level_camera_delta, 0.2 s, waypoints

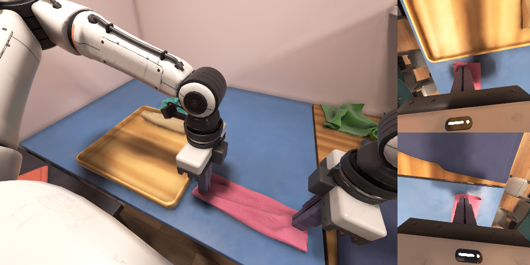R 218 378 134, -6 100 4, -46 1 -89, 2. L 14 380 222, 3 100 -2, 46 0 89, 2. Base. Head 32 42. Camera 397, 0 67 74, 100 0 0

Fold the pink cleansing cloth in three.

R501503502499500500507 L501501502500500500515 B500500500 E501500
